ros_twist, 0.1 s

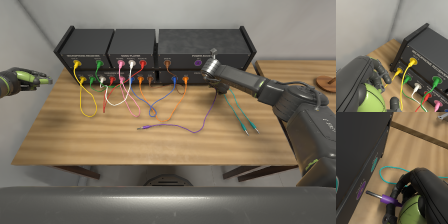R 601 -248 54, 33 13 -94, -6 -99 -16, 1, tips 19 35 106, 19 57 108, 6 46 62, -10 44 55, -23 43 50. L 462 426 267, 55 -52 -66, -57 -81 17, 15, tips 17 -26 107, 17 -68 108, 6 -44 74, -10 -40 66, -21 -39 59. Base. Head 0 58. Camera 91 2 639, 52 0 -85, 0 -100 0

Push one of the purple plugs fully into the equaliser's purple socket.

right_twist: {linear: {x: 0.020, y: -0.001, z: 0.000}, angular: {x: 0.00, y: 0.00, z: 0.00}}
right_gripper: {position: 0.000}
right_thumb: {thumb_x: 0.000, thumb_y: 0.000, thumb_z: 0.000}
right_index: {index_x: 0.000, index_y: 0.000, index_z: 0.000}
right_middle: {middle_x: 0.000, middle_y: 0.000, middle_z: 0.000}
right_ring: {ring_x: 0.000, ring_y: 0.000, ring_z: 0.000}
right_little: {little_x: 0.000, little_y: 0.000, little_z: 0.000}
left_twist: {linear: {x: 0.000, y: 0.000, z: 0.000}, angular: {x: 0.00, y: 0.00, z: 0.00}}
left_gripper: {position: 0.015}
left_thumb: {thumb_x: 0.000, thumb_y: 0.000, thumb_z: 0.000}
left_index: {index_x: 0.000, index_y: 0.000, index_z: 0.000}
left_middle: {middle_x: 0.000, middle_y: 0.000, middle_z: 0.000}
left_ring: {ring_x: 0.000, ring_y: 0.000, ring_z: 0.000}
left_little: {little_x: 0.000, little_y: 0.000, little_z: 0.000}
cmd_vel: {linear: {x: 0.000, y: 0.000}, angular: {z: 0.00}}
head: {pan: 0.00, tilt: 0.00}
